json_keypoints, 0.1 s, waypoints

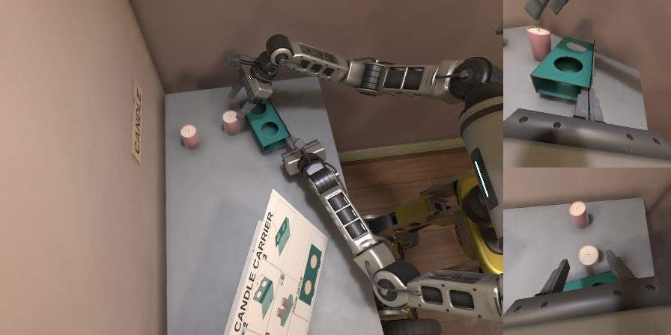R 583 -370 118, 58 17 -79, 28 -96 1, 68. L 435 -295 39, 33 -87 -37, -93 -37 3, 1. Base. Camera 520 299 994, 3 -47 -88, -100 3 -5
{"right": {"points": [512.7, -390.3, 213.3, 570.3, -327.9, 117.7, 595.3, -412.5, 118.2]}, "left": {"points": [395.9, -190.5, 83.5, 425.7, -298.5, 39.1, 444.9, -290.9, 38.5]}, "base": [0.0, 0.0, 0.000]}

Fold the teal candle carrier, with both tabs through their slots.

{"right": {"points": [512.8, -391.1, 213.2, 570.0, -328.0, 117.9, 595.2, -412.6, 117.9]}, "left": {"points": [396.4, -190.7, 61.7, 427.8, -298.2, 17.3, 446.6, -290.6, 16.8]}, "base": [-0.2, -0.1, 0.000]}
